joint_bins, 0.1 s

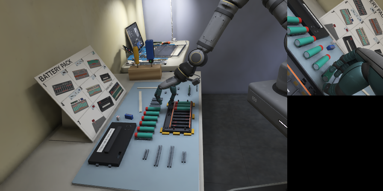R joints 72 42 41 123 -10 -15 -31, 471 -178 60, 16 -2 -99, 98 -10 17, 24, tips 12 21 104, 18 58 106, 3 58 106. Torso joints 535. Base. Camera 554 582 481, 0 -89 -45, -99 6 -12

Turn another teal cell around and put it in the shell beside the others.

138 159 149 105 114 170 100 74 128 128 128 128 128 128 128 128 128 129 128 128 128
